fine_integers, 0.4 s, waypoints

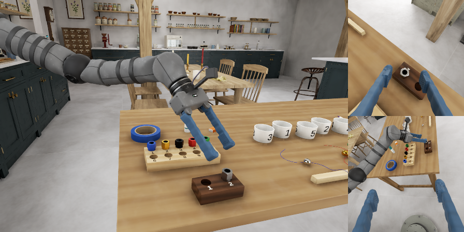R 418 -88 388, 42 62 -66, 63 -73 -28, 124. L 837 171 105, 62 -37 -69, -51 -86 1, 60. Camera 823 -280 348, -20 91 -35, 97 22 2
41848,-8802,38817,-23670,-7188,-8720,12400,83744,17127,10544,26123,-7105,11073,6049

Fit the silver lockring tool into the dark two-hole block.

41843,-8804,38811,-23670,-7186,-8718,12400,85721,15959,5433,26190,-7173,11065,4449
